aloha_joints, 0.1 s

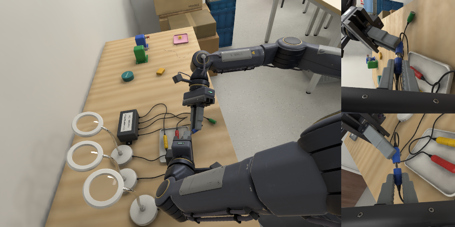R joints -20 93 75 38 147 -77 148, 420 329 74, -55 67 -50, 78 20 -60, 12. L joints 74 18 21 107 52 70 -42, 402 382 84, 63 -68 -37, -28 24 -93, 12. Torso joints 378. Camera 128 578 576, 59 -33 -74, -62 -77 -15
[1.288, 0.315, 0.368, 1.865, 0.915, 1.226, -0.734, 0.11, -0.353, 1.616, 1.307, 0.665, 2.572, -1.337, 2.580, 0.11, 0.378]

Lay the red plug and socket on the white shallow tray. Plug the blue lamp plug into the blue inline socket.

[1.283, 0.313, 0.371, 1.878, 0.918, 1.217, -0.740, 0.00, -0.358, 1.616, 1.308, 0.662, 2.573, -1.336, 2.582, 0.00, 0.378]
